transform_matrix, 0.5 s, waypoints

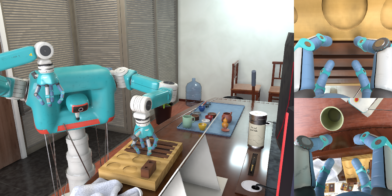R 310 -137 280, -1 0 -100, 24 97 0, 51, tips 0 -32 123, 32 0 123, 0 32 123, -32 0 123. L 500 206 57, -8 9 -99, -9 -99 -9, 51, tips 0 32 123, 32 0 123, 0 -32 123, -32 0 123. Base. Camera 1415 -215 564, -87 41 -26, 44 90 -3
right matrix: -0.970 0.243 -0.008 0.310 0.243 0.970 0.002 -0.137 0.009 0.000 -1.000 0.280; gripper: 0.051; thumb: 0.000 -0.032 0.123; index: 0.032 0.000 0.123; middle: 0.000 0.032 0.123; ring: -0.032 0.000 0.123
left matrix: 0.993 -0.091 -0.078 0.500 -0.084 -0.992 0.095 0.206 -0.086 -0.088 -0.992 0.057; gripper: 0.051; thumb: 0.000 0.032 0.123; index: 0.032 0.000 0.123; middle: 0.000 -0.032 0.123; ring: -0.032 0.000 0.123
base: 0.000 0.000 0.000

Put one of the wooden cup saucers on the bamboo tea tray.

right thumb: 0.000 -0.032 0.124
left matrix: 0.997 -0.036 -0.061 0.408 -0.033 -0.998 0.062 0.350 -0.064 -0.060 -0.996 0.085; gripper: 0.064; thumb: 0.000 0.039 0.123; index: 0.038 0.000 0.123; middle: 0.000 -0.039 0.123; ring: -0.039 0.000 0.123
